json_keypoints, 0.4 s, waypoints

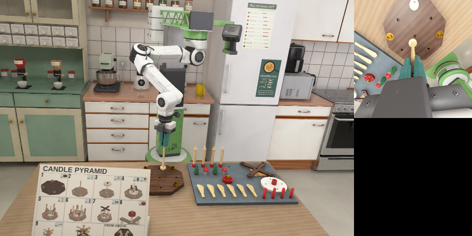R 737 -280 223, -1 0 -100, -74 -67 0, 9. Base. Camera 1909 -623 834, -88 30 -36, 30 95 6
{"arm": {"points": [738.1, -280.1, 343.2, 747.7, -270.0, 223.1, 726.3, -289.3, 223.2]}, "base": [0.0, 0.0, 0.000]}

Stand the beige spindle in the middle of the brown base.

{"arm": {"points": [734.5, -294.4, 311.5, 741.3, -287.4, 191.5, 726.5, -300.9, 191.5]}, "base": [-0.1, 0.0, 0.000]}
